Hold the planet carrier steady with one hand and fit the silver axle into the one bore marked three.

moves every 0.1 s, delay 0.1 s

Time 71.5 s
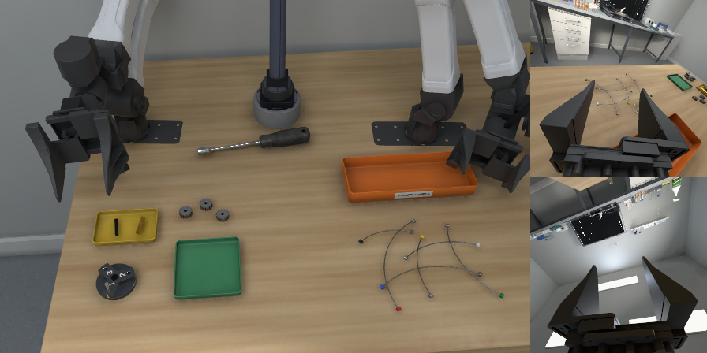C549 R431656373503511401599485501075 L593659389456518412410495543075

hold
R499501498504500497500 L494500500500503497500
R497503495511501491460 L486500500499507491463
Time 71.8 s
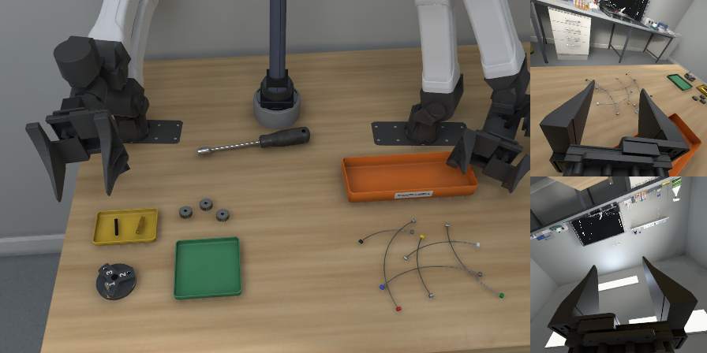C549 R431657373503512401599484501075 L593659389456519412410495544075

R495502491519502484460 L477500501498513485500
R493501487525504478460 L470500501498518481500
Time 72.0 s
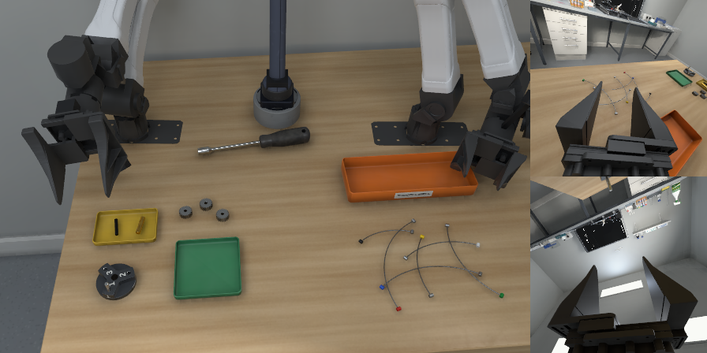C549 R431658372503521402597477498063 L589660390453521414412501548041

R492501486529506473472 L464502502497522479500
R492502486532508470500 L460504503496525476500
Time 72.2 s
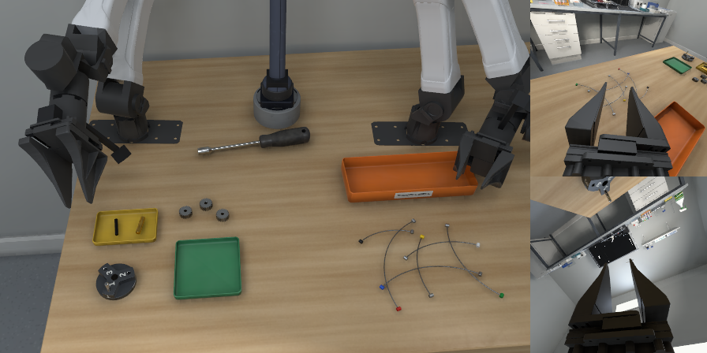C549 R429658370505538408592463490035 L583660390445526421420512559038

R493503487533511469500 L458506505494528475500
R493503487533513470500 L459508505493529474500
